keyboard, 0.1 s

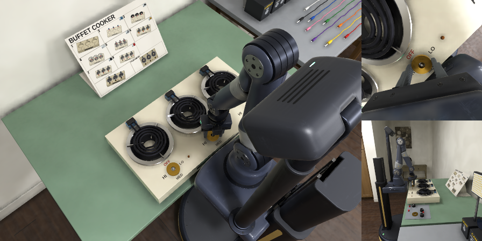R 128 1017 520, -1 100 -1, 100 1 10, 51. Base. Camera 1118, 0 87 50, 100 0 0

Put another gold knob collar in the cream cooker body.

> f2 x9
